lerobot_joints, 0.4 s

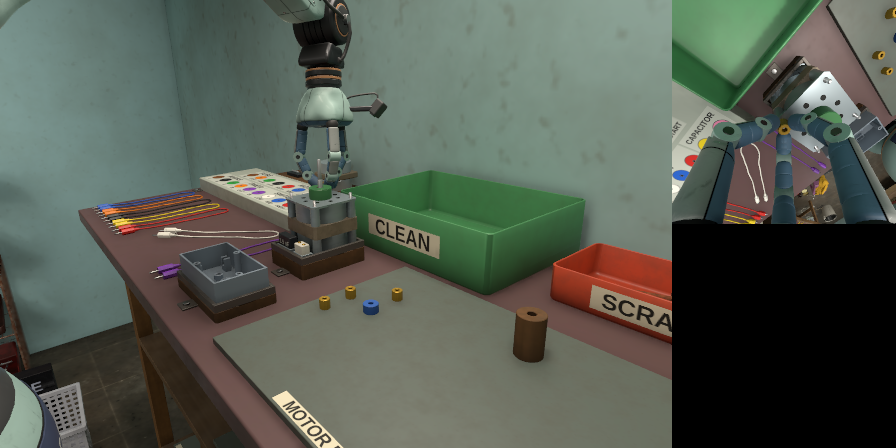R joints -23 44 69 -7 71 -167, 531 211 123, -13 -13 -98, -96 -22 16, 12, tips 0 -14 147, 12 7 147, -12 7 147. Torso joints 288. Base. Camera 93 -427 300, 55 77 -31, 80 -59 -5
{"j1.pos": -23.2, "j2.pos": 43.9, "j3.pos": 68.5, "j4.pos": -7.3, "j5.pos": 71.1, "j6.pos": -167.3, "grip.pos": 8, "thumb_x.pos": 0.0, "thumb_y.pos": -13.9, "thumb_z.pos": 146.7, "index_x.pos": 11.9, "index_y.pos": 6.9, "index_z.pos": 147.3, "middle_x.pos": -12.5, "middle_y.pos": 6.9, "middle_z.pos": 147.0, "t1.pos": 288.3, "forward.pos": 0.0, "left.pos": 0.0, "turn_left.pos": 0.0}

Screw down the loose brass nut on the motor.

{"j1.pos": -23.1, "j2.pos": 43.6, "j3.pos": 69.2, "j4.pos": -6.9, "j5.pos": 70.3, "j6.pos": -167.4, "grip.pos": 0, "thumb_x.pos": 0.0, "thumb_y.pos": -4.3, "thumb_z.pos": 142.1, "index_x.pos": -0.8, "index_y.pos": -0.4, "index_z.pos": 140.1, "middle_x.pos": -0.4, "middle_y.pos": 0.0, "middle_z.pos": 140.2, "t1.pos": 288.2, "forward.pos": 0.0, "left.pos": 0.0, "turn_left.pos": 0.0}
